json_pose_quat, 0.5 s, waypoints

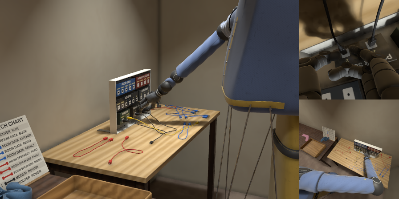R 661 -874 903, 69 -23 -69, 56 77 30, 2, tips 0 -33 165, 15 9 177, -15 -25 119. Base. Camera 290 1586 1573, 12 -96 -23, -99 -13 0
{"arm": {"position": [0.661, -0.874, 0.903], "rotation": [0.393, 0.336, 0.856, 0.019], "gripper": 0.002, "thumb": [0.000, -0.033, 0.165], "index": [0.015, 0.009, 0.177], "middle": [-0.015, -0.025, 0.119]}, "base": [0.000, 0.000, 0.000]}

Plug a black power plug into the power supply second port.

{"arm": {"position": [0.651, -0.875, 0.898], "rotation": [0.405, 0.394, 0.825, 0.029], "gripper": 0.013, "thumb": [0.000, -0.032, 0.164], "index": [0.015, 0.028, 0.182]}}
